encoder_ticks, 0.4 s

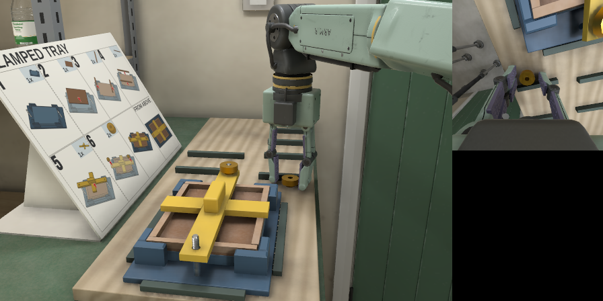R joints -35 109 81 116 69 90 43, 601 -190 41, 0 0 -100, 81 -59 0, 42. Torso joints 586. Base. Camera 839 457 326, -18 -93 -33, -98 20 -2
1655,3288,2967,3367,2831,3069,2538,42,586,0,0,2048

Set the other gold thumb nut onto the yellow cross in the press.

1655,3288,2967,3366,2831,3069,2539,2,586,0,0,2048
